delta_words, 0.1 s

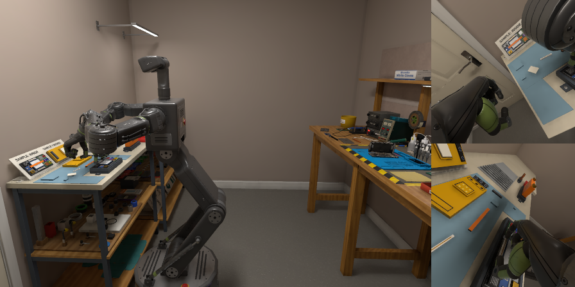R -658 486 1446, 1 100 0, 3 0 100, 28, tips 17 19 107, 16 78 108, 6 45 63, -10 43 56, -22 42 51. L -641 386 1187, 1 100 0, 100 -1 -5, 10, tips 17 -29 107, 18 -65 108, 6 -44 74, -10 -40 66, -22 -39 59. Base. Camera 518, 0 25 97, 100 1 0

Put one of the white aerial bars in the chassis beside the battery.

R away 1 close 15t500506498i501492497m500499501r500500500l500500500 L right 1t500500500i500501500m500500500r500500500l500500500
